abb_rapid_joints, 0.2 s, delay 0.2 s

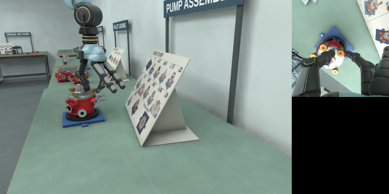R joints -1 25 -27 123 20 39 10, 542 -182 131, -3 4 -100, 65 -76 -6, 31, tips 0 -28 176, 30 125 157, 0 26 178, -30 124 158. Torso joints 528. Base. Camera 378 -1063 338, 40 87 -28, 91 -42 -2
MoveAbsJ [-1.0,24.7,-26.5,122.9,19.7,39.2,10.2], vmax, fine, tool0;
g_MoveTo 30.7;
Set_thumb [0.0,-28.3,175.6];
Set_index [30.3,124.8,156.7];
Set_middle [0.0,25.7,178.1];
Set_ring [-30.3,123.5,158.1];
Set_torso [528.2];
Set_base [0.0,0.0,0.0];

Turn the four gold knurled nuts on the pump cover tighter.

MoveAbsJ [-1.0,24.7,-26.5,122.9,19.6,39.2,10.2], vmax, fine, tool0;
g_MoveTo 20.5;
Set_thumb [0.0,-23.2,175.5];
Set_index [30.3,124.5,157.1];
Set_middle [0.0,19.2,178.1];
Set_ring [-30.3,124.6,157.2];
Set_base [0.1,0.0,0.0];
